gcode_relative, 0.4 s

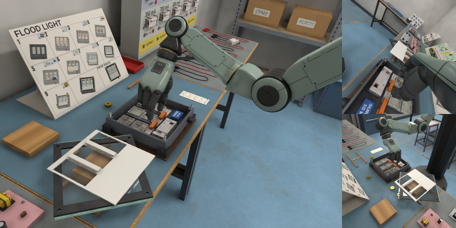R 625 97 85, 0 3 -100, -14 99 3, 27, tips 19 24 148, 20 88 150, 8 53 89, -13 49 80. Base. Camera 219 690 576, 42 -71 -57, -81 -58 13

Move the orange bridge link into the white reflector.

G91 G1 X-0.2 Y0.8 Z-30.0 A0.0 B0.0 C-0.2 S29.5
